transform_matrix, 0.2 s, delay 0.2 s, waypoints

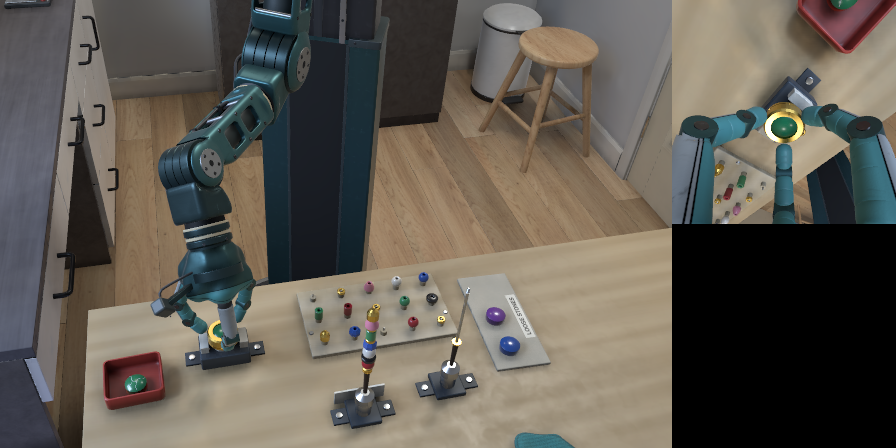R 481 -17 64, 0 0 -100, -82 -57 0, 42, tips 0 -28 152, 25 14 152, -26 15 152. Base. Camera 1094 245 835, -74 -13 -66, -19 98 3
matrix: 0.567 -0.824 -0.001 0.481 -0.824 -0.567 0.004 -0.017 -0.004 -0.001 -1.000 0.064; gripper: 0.042; thumb: 0.000 -0.028 0.152; index: 0.025 0.014 0.152; middle: -0.026 0.015 0.152
base: 0.000 0.000 0.000

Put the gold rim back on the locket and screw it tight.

matrix: 0.560 -0.828 -0.002 0.440 -0.828 -0.560 0.005 -0.015 -0.005 -0.001 -1.000 0.144; gripper: 0.101; thumb: 0.000 -0.061 0.153; index: 0.052 0.030 0.153; middle: -0.053 0.030 0.152
base: 0.001 0.000 0.001
